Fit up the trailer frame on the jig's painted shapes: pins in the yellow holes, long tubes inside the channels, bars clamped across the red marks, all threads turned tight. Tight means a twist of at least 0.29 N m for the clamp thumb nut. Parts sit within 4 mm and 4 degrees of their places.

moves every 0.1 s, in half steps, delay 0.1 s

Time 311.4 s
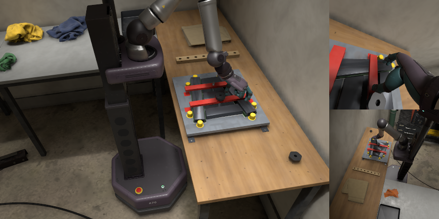C544 R577715489500600500595500470076t522501624i523592626m506593625r490540566l479540559e534587534

R449498436t494498500e507500448
R418500455e503498466
R400500495t498498500
R405498535
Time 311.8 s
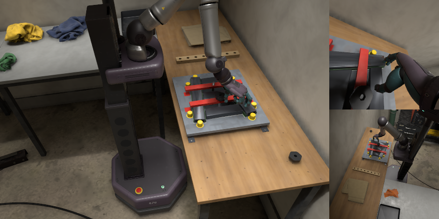C544 R571715479500600500595500470076t516502624i523592626m506593625r490540566l479540559e535587526

R430498577
R455498588
R479500566
hold
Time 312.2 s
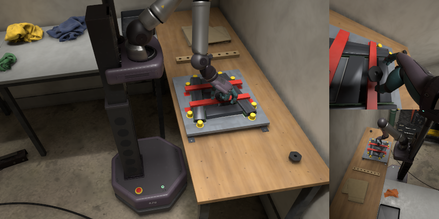C544 R559715486501600500595499470077t515501624i523592626m506593625r490540566l479540559e533586535

hold
hold
hold
R498498499500462500500t500506500i500496500m500495500e510498456
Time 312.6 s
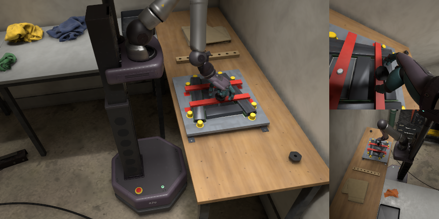C544 R557715492500600500595500470077t515501624i523592626m506593625r490540566l479540559e531586538

R500498500500426500500
R500500497500398500500t500506500i500496500m500495500
R497500497503390500500t500505500i500496500m500495500
R496500499503386500500i500496500
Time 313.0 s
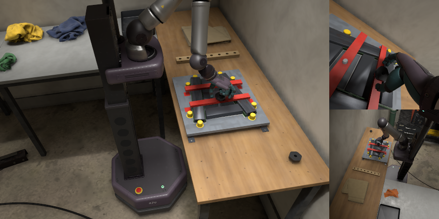C544 R558715493500600499600500504067t515506624i523589626m506588625r490540566l479540559e534587530

R494498498502386501500t500504500i500499500m500498500
R494500498500386500500t500512500i500495500m500495499r500500498l500500498
R495498496500388500500t500500501i500499500m500499500r500500501l500499500e525536477
R497500497500388500500t500497500r500500501
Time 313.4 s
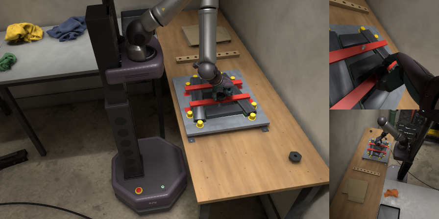C544 R558715493501600500576500565058t515512624i523585626m506584625r490540565l479540559e538591521

R498498499502388501500l500500501
R497500500500388500500e521538510
R496500499500388500500e516528508
R494500500500390503500e495492462
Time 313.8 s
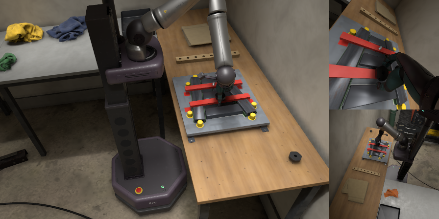C544 R557715492501600500518500598060t515509624i523584626m506584625r490540566l479539559e542597519

R497498500500396503500e476462417
R501496496500426500500e473462420
R502496494500460497500
hold
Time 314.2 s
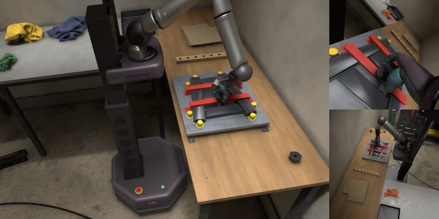C544 R557715493500600501458499591060t515509624i523584626m506584625r490540566l478539559e540594510

Rt500506500i500496500m500495500
Rt500513500i500489500m500488500
Rt500513500i500488500m500488500
Rt500511500i500488500m500489500
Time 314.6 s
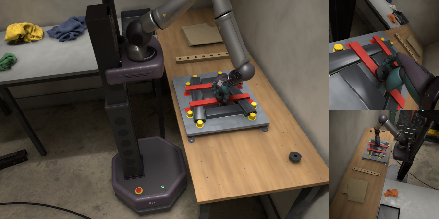C544 R557715492501600500453500588051t515514624i523580626m506579625r490540566l478539559e539593509

Rt501512498i500495499m500494498r500500499l500500499
Rt503529492i499487497m500487495r500500497l501500497
Rt505544483i498480494m499480491
Rr500500497
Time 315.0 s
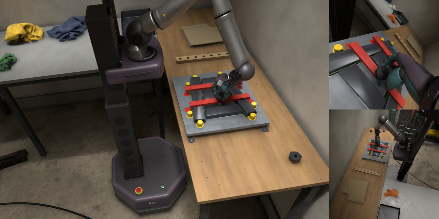C544 R557715492501600500453500588042t515518624i524576626m506575625r490540564l479539558e539593509

Rt505544482i497476493m499476491r500500497l501500498
Rr500500497l500500498
Rr500500497l500500498
Rt505543483r500500497l500500498
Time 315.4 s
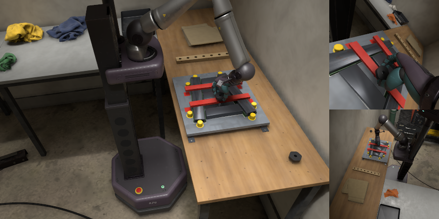C544 R557715492501600500453500588041t515519624i524575625m505575625r490540561l479539555e539593509

Rt505542484i497477494m501477492l500501498
Rt505541484i497478494m501478492r500501497l500501498
Rt505540486i497479495l500501498
R497498500t504539486m499479493
Rt504538486r499501499l500501499
Rt504538487i497480495
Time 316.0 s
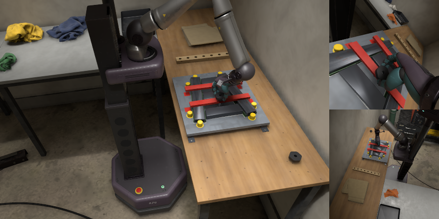C544 R557715492501600500453500588041t515519624i524576625m506575625r490541557l478541552e539593509

hold
Rm501480493r500502499
R497498500
R497498500500510500500e494494482
R497498500500534500500e484484463
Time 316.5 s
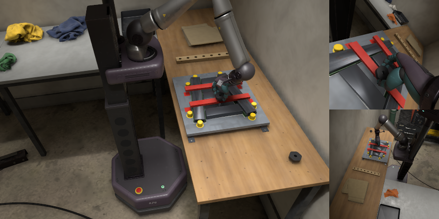C544 R557715492501600500453500588042t515519624i524576625m506575625r490543556l478541551e539593509

R497498500500554500500
R497498500500568500500
R497498500500572500500
R497498500500572500500
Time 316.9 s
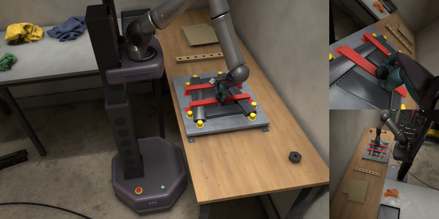C544 R557715492500600500483500598042t515519624i524576625m507575625r490543556l478541551e536590503

R497498500501572498500e481480482
R497498500501572498500
R497498500501572498500
R497498500500572500500
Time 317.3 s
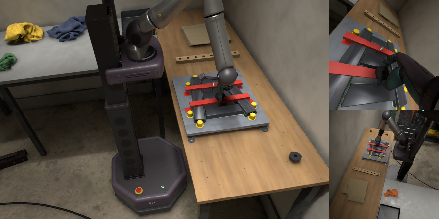C544 R557715492501600500526500597042t514519624i524576625m507575625r490543556l478541551e533586499

R497498500500572500500
R497498500500570500500e478480498
R497498500501570498500
R497498500501572498500e490486518
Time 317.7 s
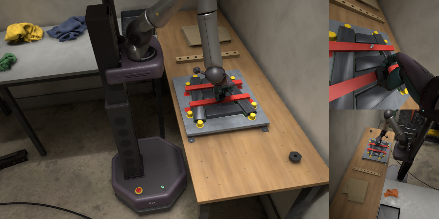C544 R557715492500600500563500577042t514519624i524576625m507575625r490543556l478541551e529582497

R497498500500572500500
R497498500500572500500
R498498499500572500500t507538487
R498498499500572500500
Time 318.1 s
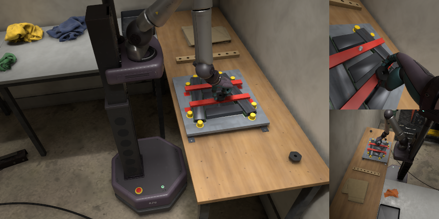C544 R557715493500600500590500544042t512519624i524575625m507575625r490543556l478541551e527580500

R498498499500564500500t510538487m498479493e509496555
R498498499500496500500e500500497
Rt513537488i497481496
hold
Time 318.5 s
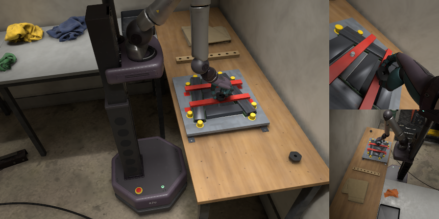C544 R557715493500600500597500525042t511519624i524575625m506575626r490543556l478541551e528579506

hold
hold
R497500500500516500500
R497500500500530500500m499481493
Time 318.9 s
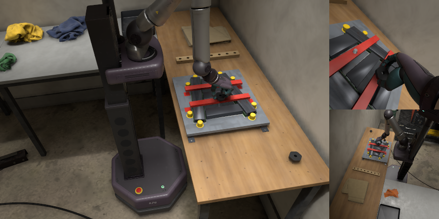C544 R557715492500600500595500531042t514518624i524575626m506575626r490543556l478541551e527579502

R497500500500542500500e508500540
R497500500500546500500t511537487e514504558
R498500499500546500500i497482495e515508573
R497500500500546500500e514510580
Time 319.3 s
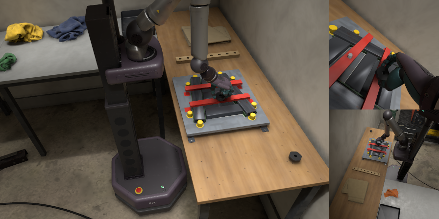C544 R557715493500600501600500509042t512519624i524575626m506575625r490543556l478541551e528579507

R497500500500546500500e512512583
R496498499500548500500t512539486i498481495m500480493e509512586
R497498497500548500500t514540486i498480495m500479493e506514589
R497498497497544500500
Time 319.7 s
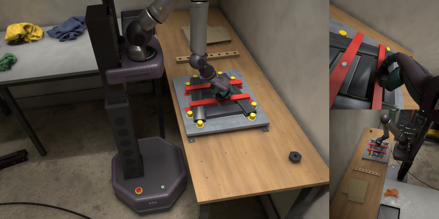C544 R557715493500600501599500483042t510519624i524575625m507576625r490543556l478541551e530581521

R496498499497532500500e497510563
Rt517539486m498478492
R497498497500510500500
Rt520538486i496481495
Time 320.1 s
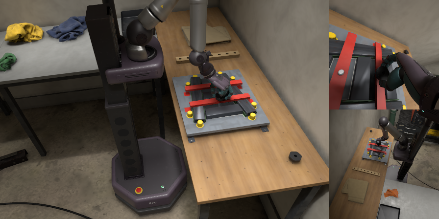C544 R557715493500600500595500468041t509519624i525574625m508576626r490543556l478541551e530582531

hold
Rt515529492i497486497m498483495
Rt505510499i499495499m499494499e501502511
Rt499499500i500501500m500501500
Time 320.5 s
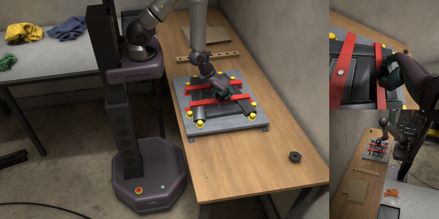C544 R557715493500600500595500468042t510519624i525575625m508577626r490543556l478541551e530583531

Rt500497500i500503500m500503500e500504516
Rt500495500i500505500m500505500
Rt504488500i499511500m499510499r500498504l500499502
Rt505492500i498510500m499507499r500499504l501498505
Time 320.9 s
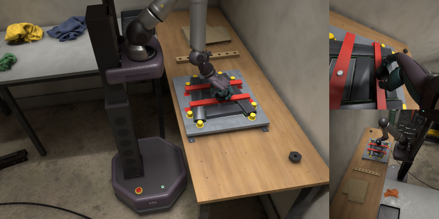C544 R557715493500600500594500466050t509515624i526579625m508581626r490543556l478541551e530583533

Rt505496500i498503500m499501499r500498507l500499504
Rt503501500
Rm499497500r500500503l500500502e501504508
Rr500500502
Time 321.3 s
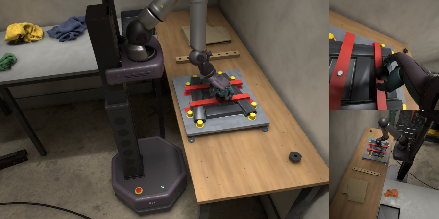C544 R557715493500600500594500466061t514509624i524584625m507584625r490540563l478540556e530583534

R498498499r500500502e501508517
Rt501501500r500500502l500500502e502508520
Rr500500502
R498496499e500506518
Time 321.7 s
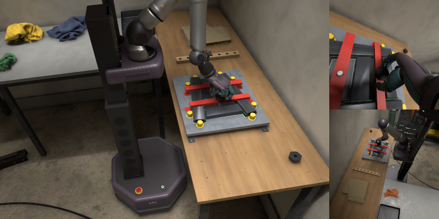C544 R557715493500600500594500466059t515510624i524584625m506583625r490541565l478540558e530584536

R500486497l501500501e492496516
R502474494t500498500i500501500m500502500e481484510
R517460480e472466484
R533454457l500499501
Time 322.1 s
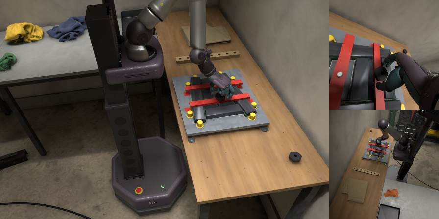C544 R557712492500600500594500466060t515509624i524584625m506584625r490541566l479540559e529584539

R558464428i500501500
R574482408500502500500
R584502396
R589514394500502500500e537530409
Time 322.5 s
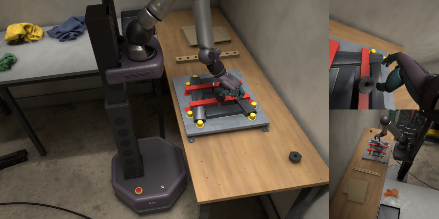C544 R568707481500600500594500465062t515508624i524585625m506585625r490541566l478539560e527579529

R586522394e540538406
R584526396e537544406
R583528398498502499500e533550408
R585532399e530556408
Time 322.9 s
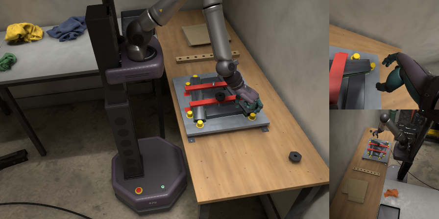C544 R583711462499600500594501465062t515508624i524585625m506585625r490541566l478539560e534584513

R585532399500504497500e525560408
R586532397e522566411
R586530397e525578424
R588530399498502499500
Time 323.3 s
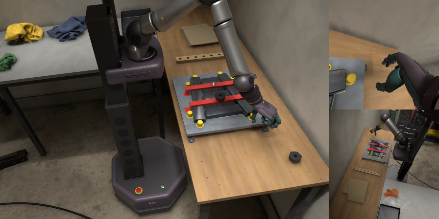C544 R599717445500600501593500463062t515508624i524585625m506585625r490541566l478539560e538595497

R586530400
R585532402498502499500
R581530406
R572528417
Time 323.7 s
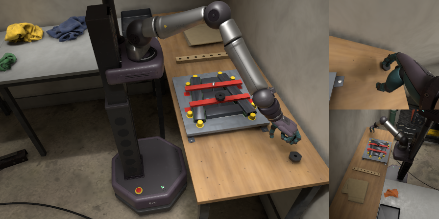C544 R612722429500600500593500463062t515508624i524585625m506585625r490541566l478539560e544612488

R556522440
R538514461
R520506480
hold
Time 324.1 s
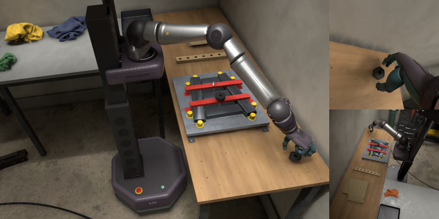C544 R623727416500600500593500462062t515508624i524585625m506585625r490541566l478539560e546630482

R500500500500502500500
hold
hold
hold
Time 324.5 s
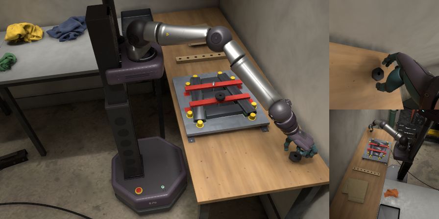C544 R624727415500600500592500461062t515508624i524585625m506585625r490541566l478539560e546633481

R499504502
R499512502
R500526503
R499536502
R499536502
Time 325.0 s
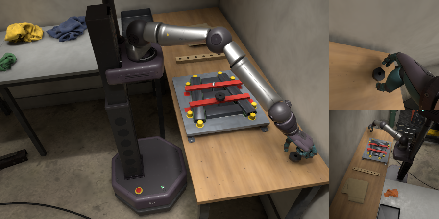C544 R624729415500600500592500461062t515508624i524585625m506585625r490541566l478539560e546634481

R499526502
R497514503
hold
hold
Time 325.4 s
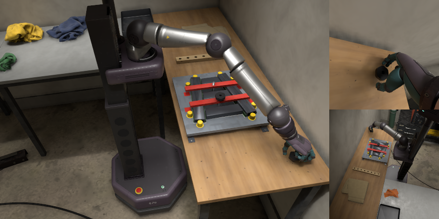C544 R624734415500600500592500461062t515508624i524585625m506585625r490541566l478539560e546639480

Rt500507500i500494500m500494500
R499498502t500513500i500488500m500488500
Ri500488500m500488500
Rt500502500i500499500m500499500
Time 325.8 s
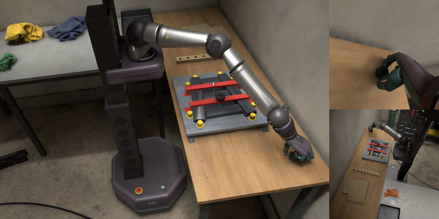C544 R624735416500600500592500461047t515516624i524577626m506578625r490541566l478539560e546639480

Rt501507499i500499499m500498499r500500498l501501498
Rt501515498i499497499m500496498r500500497
Rt501517497i499493499m500493498l501500497
R497488500t501517497i499491499m500491498r500500497l501500497
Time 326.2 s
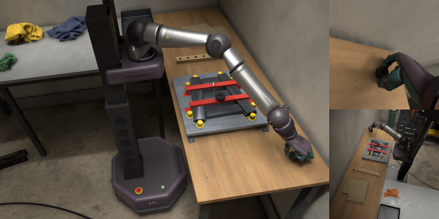C544 R624735416500600500592500461044t515518624i524577625m506578625r490541564l479540558e546639480

R496478502m500490498r500500497
R496468505r500500497l500500498
R491462514498498499500r500500497l500500498e507462516
R476458535e509434533
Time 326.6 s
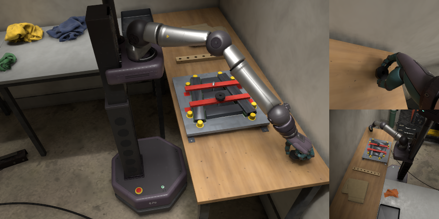C544 R624731416500600500592500461043t515519624i524576625m506577625r490540561l479539555e546637480

R458454559t500516497r500501497l500501498e505402541
R442454585500498500500e493378546
R431458601e481372541
R426462610502496501500r499501498l500501498e470378535
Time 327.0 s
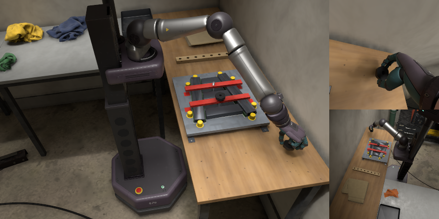C544 R617724426501600500593499462043t515519624i524576625m506577625r490541558l479540553e546621486

R425464612e463386532
R425464612e462398536
R423466613500496503500r500501499l500501499e468412557
R422466612
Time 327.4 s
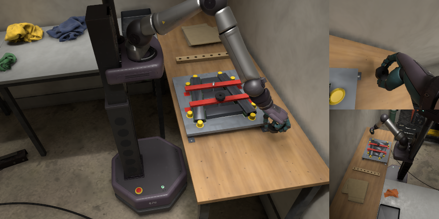C544 R605718445501600500593499464043t515519624i524576625m506577625r490542556l478541551e540600492

R423466610
R424464609500498500500
R424464609
R424464609500496500500e463450597
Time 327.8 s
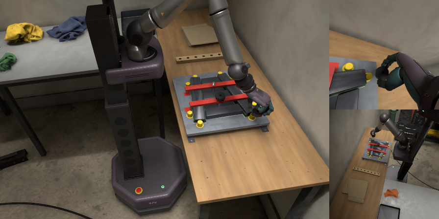C544 R592712464500600500594500465043t515519624i524576625m506577625r490543556l478542551e536589508

R424466609e455452591
R426468607
R426472607502498501500
R428478604
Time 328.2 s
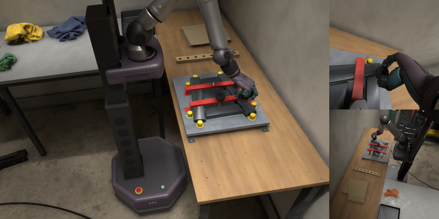C544 R579706483500600499594499467043t515519624i524576625m506577625r490543556l478542551e529580525

R432484597502496501500
R442490582e457492586
R449496570500498500500e462506589
R448508574500498500500e463526613
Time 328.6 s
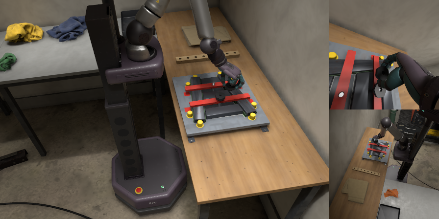C544 R568704499500600500595500468043t515519624i524576625m506577625r490543556l478542551e520576541

R442516585e454544633
R437524591500498500500e442562650
R439528585500498500500e433572645
R452526567e438568618
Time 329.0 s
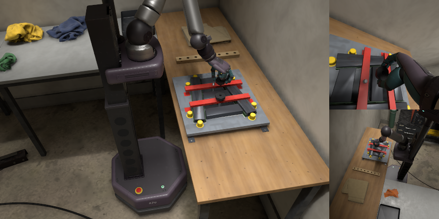C544 R558707514500600500595500469043t515519624i524576625m506577625r490543556l478542551e512582563

R468520544e449554583
R485510521e470532545
R492504506e486514520
Re496504505
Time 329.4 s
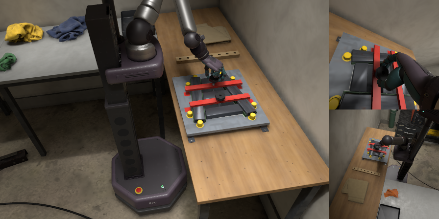C544 R553710522500600500595500470043t515519624i524576625m506577625r490543556l478542551e503592580

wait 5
R498500496
hold
hold
hold
